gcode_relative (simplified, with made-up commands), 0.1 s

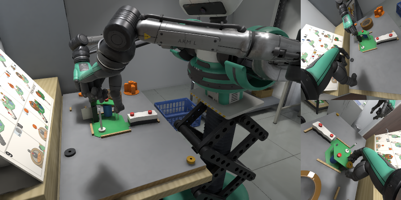R 546 -106 114, 0 0 -100, -1 100 0, 35, tips 15 22 124, 23 72 125, 6 72 125, -10 40 66, -21 39 59. L 526 198 213, 1 -1 -100, -35 94 -1, 37, tips 15 -11 113, 15 -83 114, 7 -44 74, -10 -40 66, -21 -39 60. Base. Camera 587 643 440, -33 -84 -43, -93 36 -1

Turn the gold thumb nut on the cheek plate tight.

T1 G91 G1 X0.0 Y0.0 Z0.0 A0.2 B-0.1 C11.4 S34.7
T2 G91 G1 X0.0 Y0.0 Z0.0 A0.0 B0.0 C0.0 S37.1
